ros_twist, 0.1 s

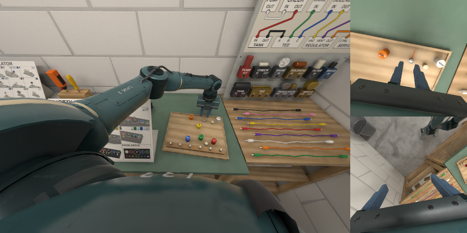R 313 -475 445, 0 0 -100, 0 100 0, 110. L 603 145 67, -1 0 -100, 34 -94 -1, 27. Base. Head 31 47. Camera 98 41 575, 58 35 -73, 52 -86 0

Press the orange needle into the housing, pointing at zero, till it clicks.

right_twist: {linear: {x: 0.000, y: 0.000, z: 0.000}, angular: {x: 0.00, y: 0.00, z: 0.00}}
right_gripper: {position: 0.110}
left_twist: {linear: {x: 0.001, y: -0.013, z: -0.006}, angular: {x: 0.00, y: 0.00, z: 0.00}}
left_gripper: {position: 0.027}
cmd_vel: {linear: {x: 0.000, y: 0.000}, angular: {z: 0.00}}
head: {pan: 0.00, tilt: 0.00}
